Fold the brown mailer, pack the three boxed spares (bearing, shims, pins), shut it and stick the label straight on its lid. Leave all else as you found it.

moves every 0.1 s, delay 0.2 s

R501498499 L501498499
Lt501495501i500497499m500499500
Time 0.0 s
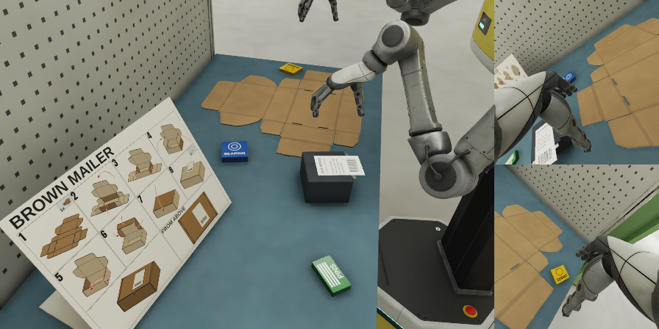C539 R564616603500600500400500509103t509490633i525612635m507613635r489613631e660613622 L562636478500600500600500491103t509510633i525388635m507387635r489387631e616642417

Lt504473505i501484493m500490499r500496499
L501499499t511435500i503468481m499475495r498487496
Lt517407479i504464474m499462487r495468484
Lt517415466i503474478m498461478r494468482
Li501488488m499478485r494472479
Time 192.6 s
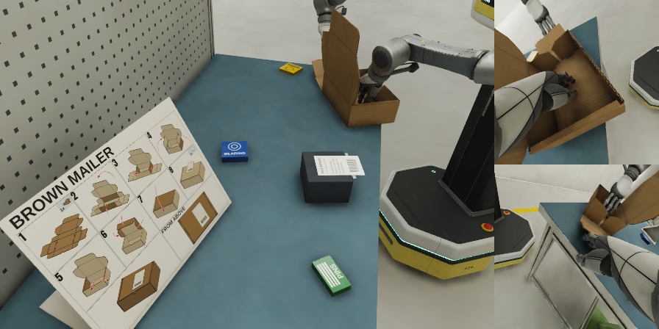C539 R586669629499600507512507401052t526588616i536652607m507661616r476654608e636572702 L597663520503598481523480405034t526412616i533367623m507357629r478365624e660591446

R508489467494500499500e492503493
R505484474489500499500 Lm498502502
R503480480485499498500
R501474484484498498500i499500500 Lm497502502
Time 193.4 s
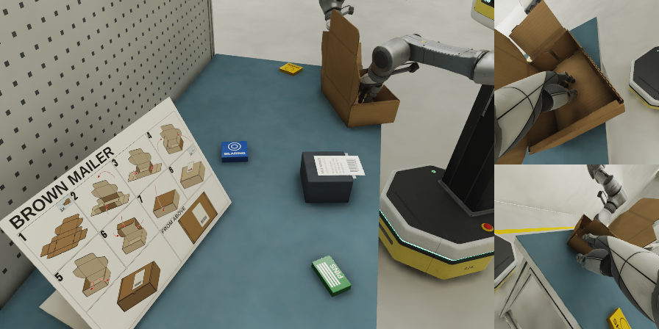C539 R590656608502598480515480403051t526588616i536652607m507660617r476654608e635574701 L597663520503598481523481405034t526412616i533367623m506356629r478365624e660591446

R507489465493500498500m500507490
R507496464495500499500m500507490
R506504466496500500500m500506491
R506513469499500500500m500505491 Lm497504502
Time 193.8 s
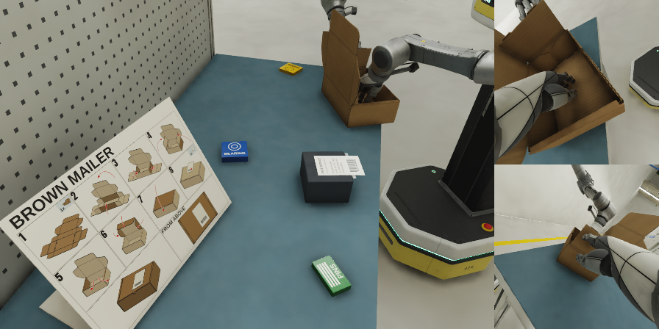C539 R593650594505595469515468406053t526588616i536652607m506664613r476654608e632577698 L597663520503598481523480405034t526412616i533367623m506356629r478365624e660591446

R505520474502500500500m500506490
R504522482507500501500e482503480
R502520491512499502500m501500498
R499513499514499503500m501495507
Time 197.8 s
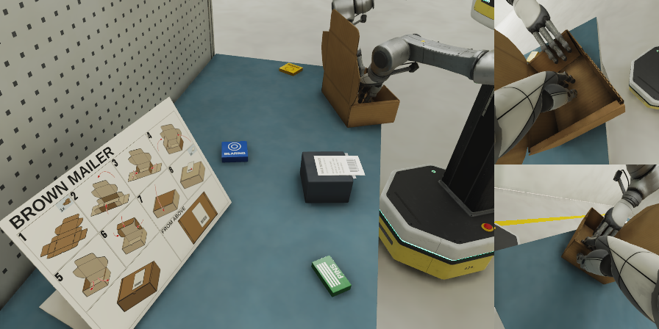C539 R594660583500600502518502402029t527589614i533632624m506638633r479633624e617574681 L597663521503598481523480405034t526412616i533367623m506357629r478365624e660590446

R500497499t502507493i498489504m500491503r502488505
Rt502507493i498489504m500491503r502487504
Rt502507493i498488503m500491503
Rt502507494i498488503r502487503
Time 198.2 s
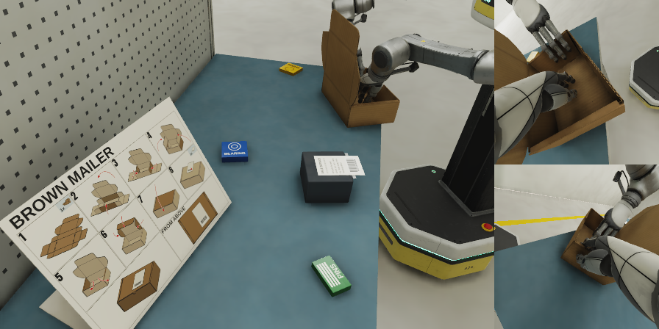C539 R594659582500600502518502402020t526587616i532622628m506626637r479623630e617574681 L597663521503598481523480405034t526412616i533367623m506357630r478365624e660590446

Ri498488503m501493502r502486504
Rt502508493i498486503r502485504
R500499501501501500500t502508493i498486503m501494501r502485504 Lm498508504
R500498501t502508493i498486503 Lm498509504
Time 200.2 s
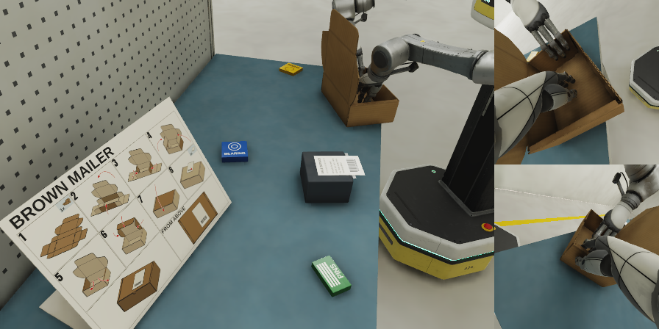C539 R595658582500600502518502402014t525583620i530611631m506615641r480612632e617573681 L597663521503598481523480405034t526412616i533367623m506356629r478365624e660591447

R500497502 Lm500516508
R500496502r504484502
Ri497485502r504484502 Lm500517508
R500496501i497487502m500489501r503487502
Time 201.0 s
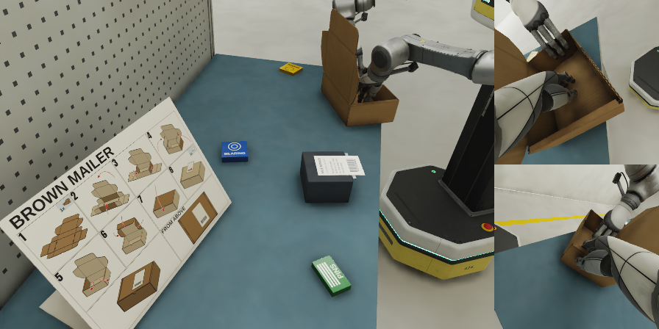C539 R595658582500600503518503402008t525582620i529605632m506607641r481606634e617573681 L597663521503598481523480405034t526412616i533367623m506356628r478365624e660591447

Ri498486501m500494500r502485501 Lm500519510
Rt502510492m500495500 Lm500520510
Rt502510492
Ri498487500m500497500 Lm500521510
R499495502t502510492r502486500
R499494502 Lm500522510
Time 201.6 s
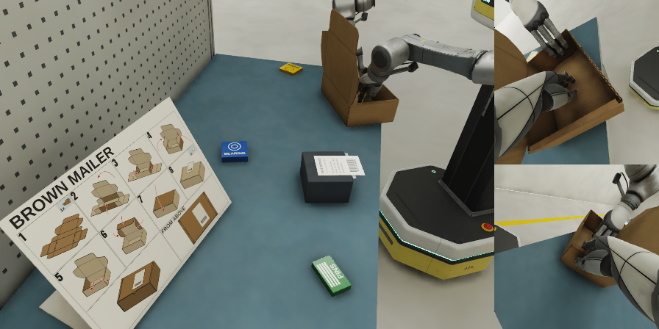C539 R595658582500600503518503402005t525581621i529602633m506604642r482602634e617573681 L597663521503598481523480405034t526412616i533367623m506355628r478365624e660591447

Ri498487500
R500494501m500498500r502486500 L503507496493500497500m500523511
Ri499487500
Rm500499500 Lm500524511
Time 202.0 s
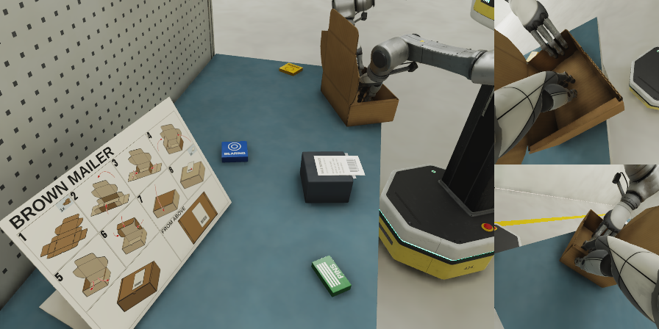C539 R594658582500600503518503402005t525581621i528601633m506603641r482602634e617573681 L597663522503598481523480405034t526412616i533367623m506355628r478365624e660591447

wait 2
Rr502486500 Lm500525512
Lm500526512
hold
Lm499527512
R500496501i498486500m500499500
R500501500r502485500
R501506500m500500501e499505498 Lm500528512
R501511500i499487500
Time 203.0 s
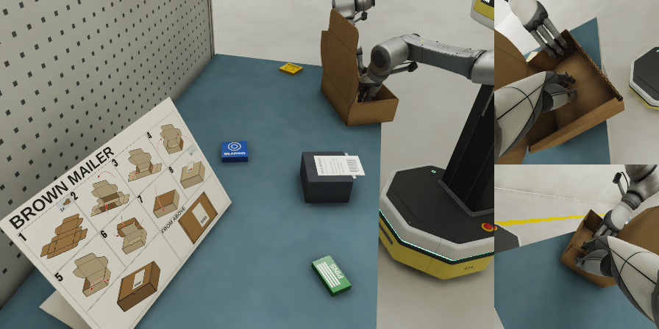C539 R594658582500600504518503402005t525580621i529601633m506604641r482602634e616572681 L597663522503598481523480405034t526412616i533367623m506355628r478365624e660591447

R500515500i499490501m500491500r502489501 Lm501528511
R501518500 L502508495
R501519499i499492501r501491501
R501518499 Lm502527511
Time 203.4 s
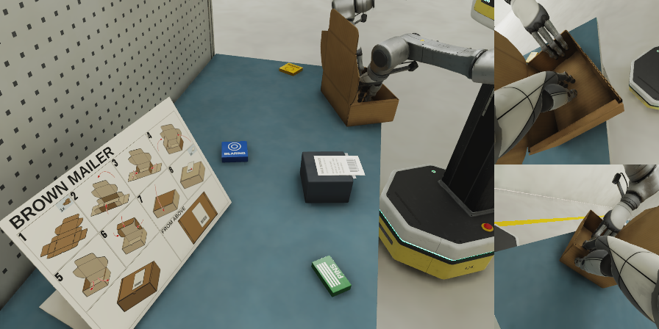C539 R594659582500600500518500402004t525580621i529600632m506602642r482601634e616573681 L597663522503598480523480405034t526412616i533367623m505356629r478365624e660591447

R501517499
hold
Rm500495500
hold
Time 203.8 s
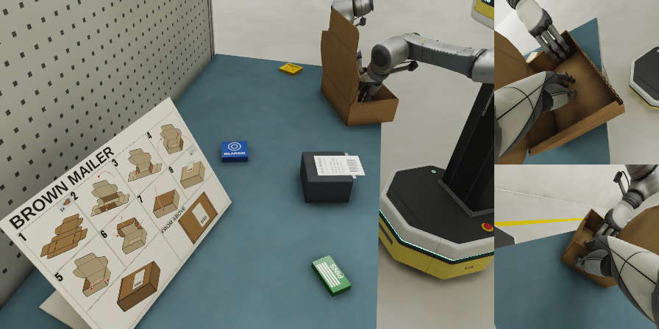C539 R594662582499600498518499402004t524579622i529600632m506600641r483600634e617576680 L597663522503598480523480405033t526412616i533367623m505358630r478365624e659591447

Lm503526511
hold
hold
hold
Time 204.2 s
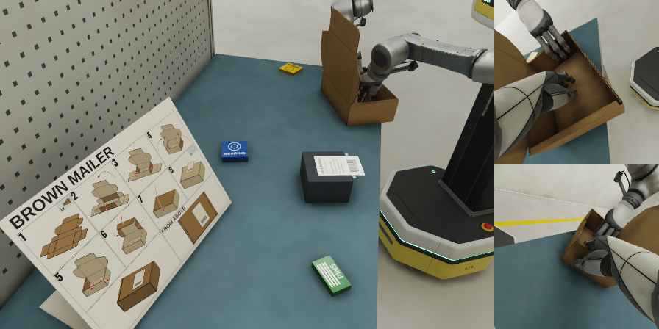C539 R594662582499600498519498402004t524579622i529599632m506599641r483600634e617576680 L597663522503598481523480405033t526412616i533367623m505357629r478365624e660591447

hold
hold
Lm503527511
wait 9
Lm503527512
hold
hold
hold
hold
Lm503527511
hold
hold
hold
Lm504528510
hold
hold
hold
Lm503526510
Lm502525510
hold
Lm502524510
hold
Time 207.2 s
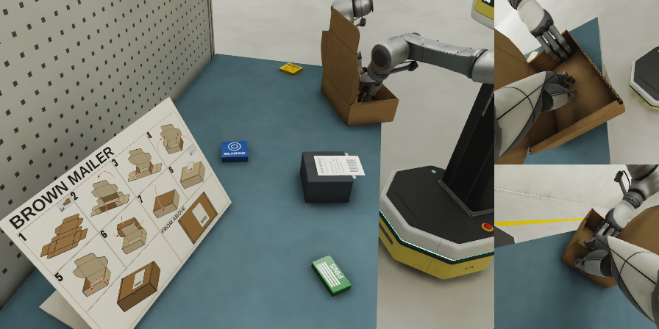C539 R594662582499600498519499402004t524579622i529599632m506599641r483599634e616576680 L597663522503598480524480405033t526412616i533367623m507359630r478365624e660591447

hold
Lm502523510
hold
hold
hold
Lm501523510
hold
Lm501522510
hold
hold
hold
hold
Lm501521509
hold
hold
hold
hold
Lm501520509
hold
hold
hold
Lm501520508
Lm501519508
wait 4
Lm501519509
hold
Lm501518509
L502506495
R500512501 L502496495
R500510503 L502484494m501519509r500501500
R499508505 L503472491497500498500e497479495
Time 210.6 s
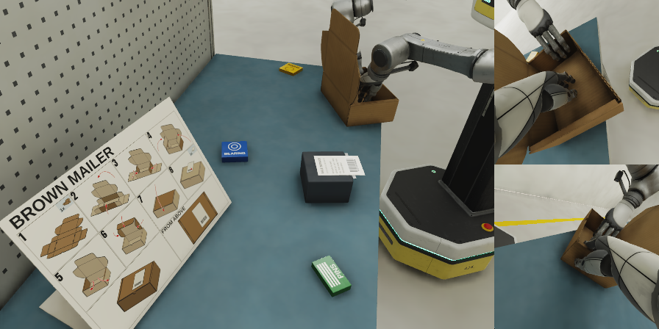C539 R594662582499600498519499402004t524579622i529599632m506599641r483599634e617576680 L597663521504598480523480405033t526412616i533367623m506357630r478365624e660591447

R499507506504501500500 L505465488500500499500i500501501m500496498r500501501
R499507505 L508464481503500500500m499486494
L513469476506500501500i500503501m499487494r500502501
L519480470509501502500m499492496
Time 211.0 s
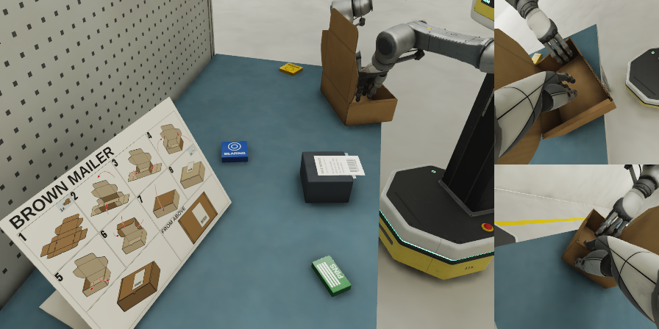C539 R594662582499600499519499402004t524580622i529600632m506600641r483600634e617575681 L599652517505598478523478405026t526412616i533367623m507372637r478366624e660584444

L523493466511501502500m500500499r500502501
L523507469510501501500i500501501m500501500r500501500
Ri500491501r501495501 L519518477508501501500t500499499i499503502m500502501r500502501
L511528487505500500500i499504502m500505502r501503501
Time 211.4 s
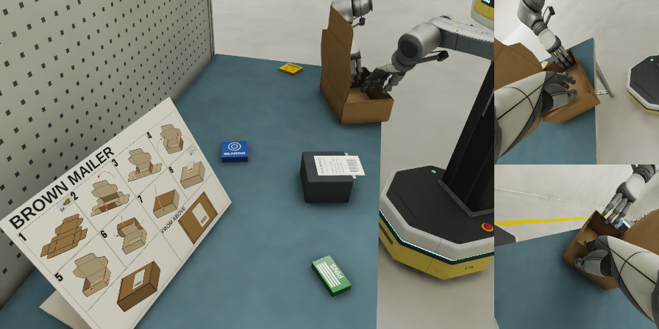C539 R594662582499600500519500402004t524580622i528601632m506600641r483598634e617575681 L606645506501600491522491403029t526412616i533370624m506362632r478369626e674579432

L505532495t500498498i499504502m500506503r501505503
Rr500494500 L501524501501500500500t501498498i499506502m500508503r501507503
L500513504t501497497m500506503
L500507503t501497497i499506502m500507503r501509504
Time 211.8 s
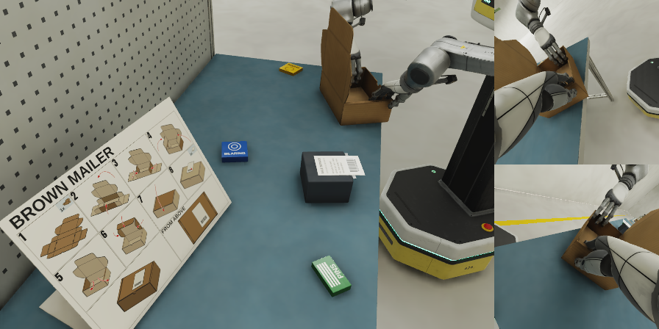C539 R594662582499600500519500402004t524580622i529601632m506600641r483599635e617575681 L610657501501600498522498402023t527410615i532374626m506368635r479371626e682584429

L500505503t501497497i500502501m500503501r500505503
L500504503t501497497i500504502m500505502r501508504
R500506504 L500505503t501497496i500504502m500505501r501509504
R500499505 Lt501496496i499511503m500512503r501512504
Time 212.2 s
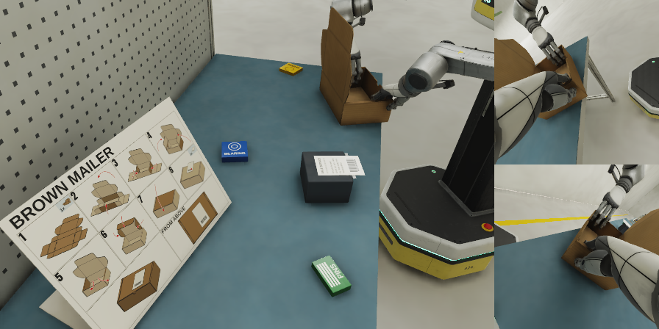C539 R594662582499600500519500402004t524580622i529601632m506600641r483598634e617575681 L610659503500600499521499402015t527409613i532379628m506375637r480374628e682587429

R499494506 Lt501495495i498510503m500512502r501512504
R499494504 Lt502494494i498511503m500512502r501513504
R501496503 Li498511503m500510502r501514505
hold
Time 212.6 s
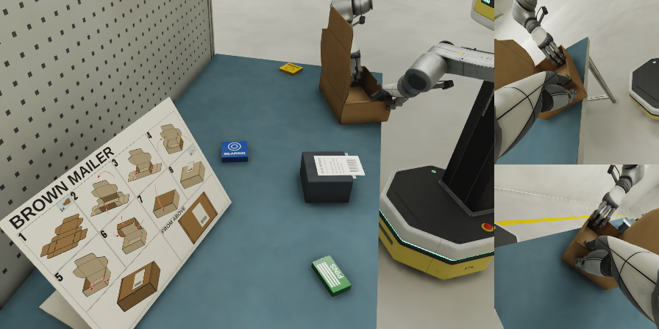C539 R593661583500600502518502402004t524580622i529601632m506600641r482599634e617574681 L610659503499600500521500402008t527410614i531386630m506385640r480380630e682587430

R501499503
Lt502494494r501510503
hold
Ri499490501 Lm500506501
Rr501494501
hold
Ri500490501
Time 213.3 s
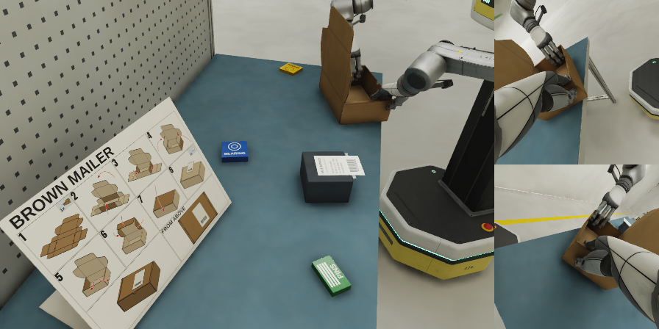C539 R594660583499600503518503402004t524580622i528601632m506600641r483599635e617573681 L610659504499600500520500402006t527411614i530389631m506388640r480384631e682587430

R501496503r501494500e499498499 L502501497e496497502
R501489503e500491499 L502494497e497490502
R501481503e500483499 L502485497e497483502
R501473503e500479500 L501474497m500507501r501507502e499478501
R502472503e501479501 L502472497e499478501
R502473502e501480501 L501473497e499478501
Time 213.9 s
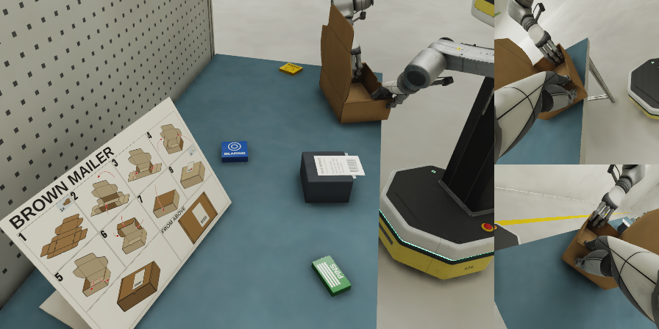C539 R593656583500600503518503402004t524580622i529601632m506600641r483599635e616569681 L610656504500600499520499402007t527411615i530389631m506387640r480385632e681583430

R501477502e501481500 L501477497e499480501
R501478502e501482500 L501478497e499481501
R501478502e501483500 L501478497r502507502e499482501
R501481503e501485500 L501482497i499508501e499484502
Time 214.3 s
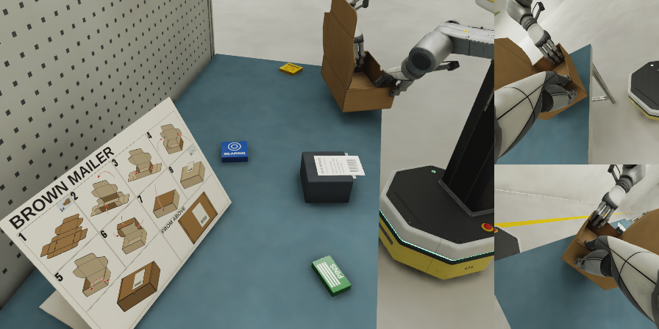C539 R594646583500600503518504402004t524580622i529601632m506600641r483599635e617559681 L610645504500600498520498402007t527411615i530389631m506387640r480385632e681573430

R501489503e500491499 L501489497e499489502
Le499497502
Lm500507501
Lr501507502
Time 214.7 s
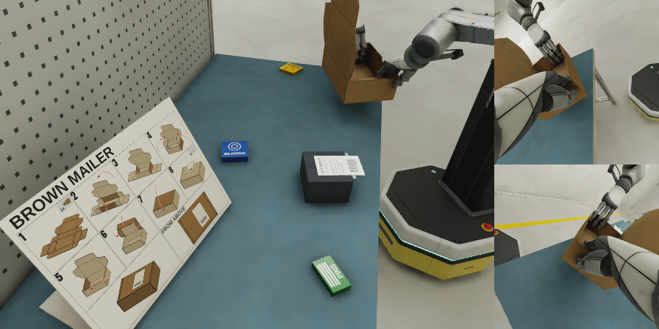C539 R593639584500600503518503402004t524580622i529601632m506600641r483599635e616551681 L610639504500600498520498402007t527411615i530389631m506387640r481385632e681565430

hold
hold
hold
hold
hold
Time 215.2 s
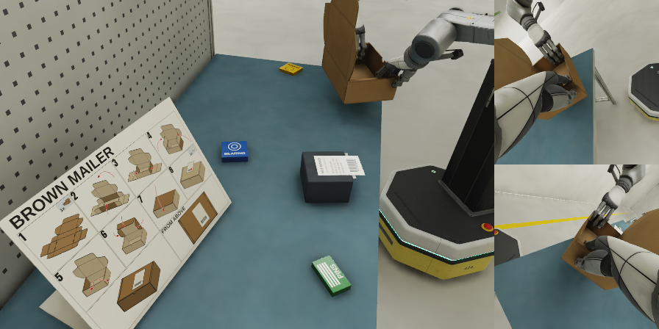C539 R593639583500600503518503402004t524580622i529601632m506600641r483599635e616551681 L610639504500600498520498402007t527411615i530389631m506387640r480385631e681565430

hold
B500501499
B500502498
B501504497
B501505496
B502507495
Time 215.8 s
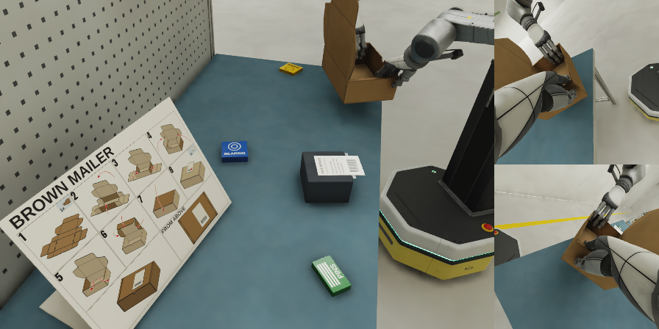C539 R594639584500600503518503402004t524580622i529601632m506600641r483599635e617551681 L610639504500600498520498402007t527411615i530389631m506387640r480385631e681565430

B502508494
B502509493
B501509493
Lm500506501 B502510492
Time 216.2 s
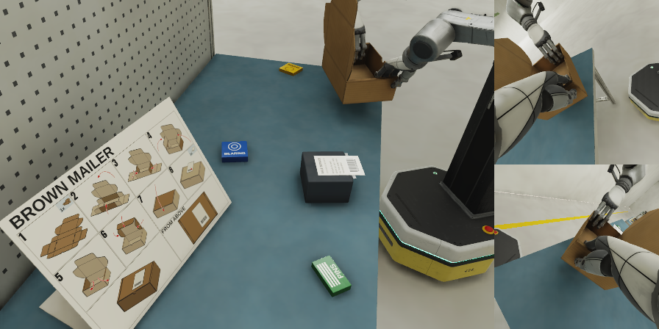C539 R594639583500600503516503401004t524580622i529601632m506600641r483599635e618551679 L608639503500600498519498402007t527411615i530389631m506387640r480385631e679565428

B502511492
Ri500490501 B502511492
B502511492
B503510492
